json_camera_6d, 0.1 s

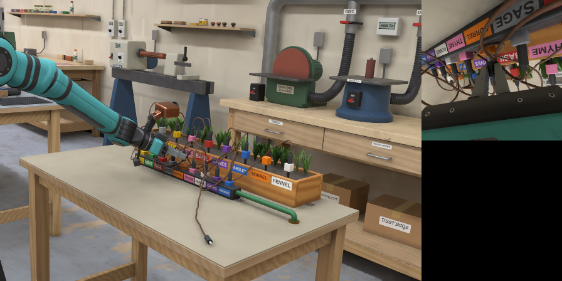R -100 52 1664, 86 37 35, -28 -22 93, 13. Camera 505, 6 -97 -22
{"arm": {"position": [-0.100, 0.052, 1.664], "rotation": [-0.420, 0.903, 0.086, -0.284, -0.221, 0.933], "gripper": 0.013}}

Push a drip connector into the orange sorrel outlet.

{"arm": {"position": [-0.104, 0.051, 1.668], "rotation": [-0.422, 0.902, 0.097, -0.276, -0.229, 0.934], "gripper": 0.000}}
